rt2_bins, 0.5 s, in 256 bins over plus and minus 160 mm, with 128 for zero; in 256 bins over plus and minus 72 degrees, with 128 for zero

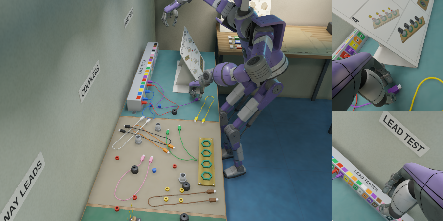R 442 -239 333, 1 0 -100, 99 -17 1, 23, tips 15 28 124, 24 65 125, 6 66 125, -10 40 66. L 379 131 27, 0 1 -100, -43 90 1, 23, tips 15 -28 125, 23 -66 125, 7 -66 126, -10 -40 66. Base. Camera 883 1416 966, -19 -77 -60, -97 24 -1

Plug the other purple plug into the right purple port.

0 128 128 128 128 128 128 194 128 128 128 128 128 128 128 128 128 128 128 128 128 128 120 128 128 128 198 128 126 128 128 129 127 128 129 127 128 128 128 128 128 128
